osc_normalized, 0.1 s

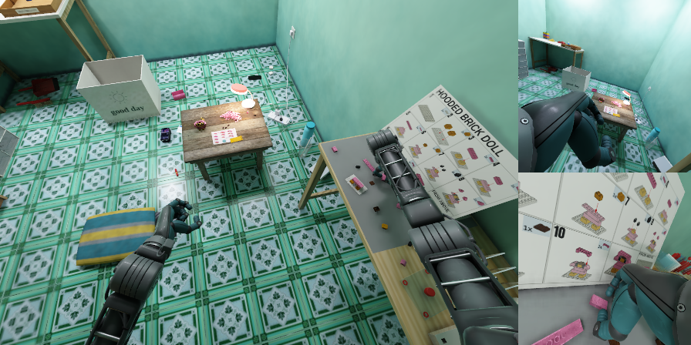R 499 -596 766, 0 0 -100, -65 -76 0, 15, tips 17 26 106, 17 68 108, 6 43 74, -10 40 66. L 467 120 922, 31 -67 -67, -91 -42 1, 13, tips 18 -27 107, 17 -67 107, 6 -44 74, -10 -40 66. Base. Head -13 60. Camera 225 -15 1515, 49 -11 -87, -23 -97 0

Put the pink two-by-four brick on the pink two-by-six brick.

[-0.004, 0.002, -0.017, 0.000, 0.000, 0.000, 0.69, 0.000, 0.000, 0.000, 0.000, 0.000, 0.000, 0.000, 0.000, 0.000, 0.000, 0.000, 0.000, 0.000, 0.000, 0.000, 0.000, 0.000, 0.000, 0.73, 0.000, 0.000, 0.000, 0.000, 0.000, 0.000, 0.000, 0.000, 0.000, 0.000, 0.000, 0.000, 0.000, 0.000, 0.000, 0.000, 0.000]
